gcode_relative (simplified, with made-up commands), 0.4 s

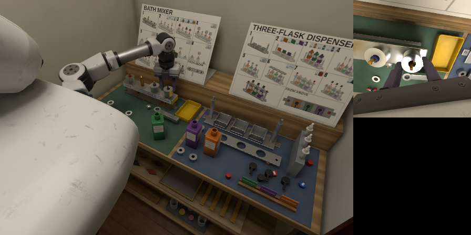R 798 47 113, 1 -1 -100, 24 -97 1, 47. Camera 97 -315 676, 66 30 -69, 40 -91 -1

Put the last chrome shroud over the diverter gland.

G91 G1 X0.0 Y-0.1 Z-6.8 A0.0 B0.0 C0.0 S36.5
